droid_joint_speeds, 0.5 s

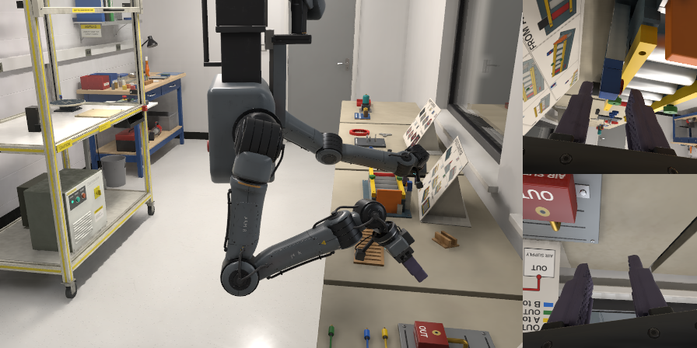R joints -14 8 3 133 -9 -80 7, 451 -284 1000, 63 -9 -77, -4 99 -15, 40. L joints 52 18 -32 37 39 -75 49, 687 517 976, 14 69 -71, -98 20 0, 37. Torso joints 506. Base. Camera 6 -1446 1657, 3 95 -31, 100 -3 0

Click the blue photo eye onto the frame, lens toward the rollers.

[0.00, 0.00, 0.00, 0.00, 0.00, 0.00, 0.00, 0.58, 0.05, 0.15, -0.47, 0.50, 0.43, -0.61, -0.22, 0.61, 0.000, 0.000, 0.000, 0.000]
